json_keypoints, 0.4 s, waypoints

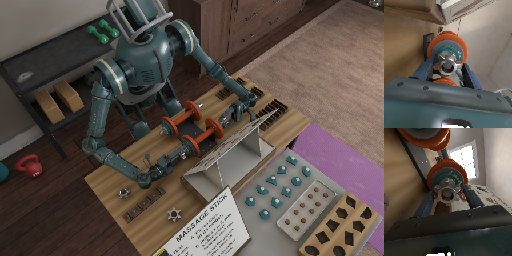R 442 -152 81, 1 100 -1, 9 1 100, 68. L 447 149 81, 0 -100 0, -10 0 100, 68. Base. Camera 1030 -568 1216, -46 39 -79, 67 74 -3
{"right": {"points": [441.4, -271.8, 82.0, 437.9, -152.1, 37.3, 446.2, -151.5, 125.1]}, "left": {"points": [447.2, 268.5, 80.6, 442.3, 148.6, 124.6, 450.8, 148.5, 36.8]}, "base": [0.0, 0.0, 0.000]}

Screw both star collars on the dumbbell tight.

{"right": {"points": [440.4, -271.4, 81.8, 475.3, -152.0, 52.0, 407.8, -150.7, 108.8]}, "left": {"points": [447.5, 267.8, 80.7, 480.6, 147.5, 108.7, 412.7, 148.1, 52.3]}, "base": [0.0, -0.2, 0.000]}
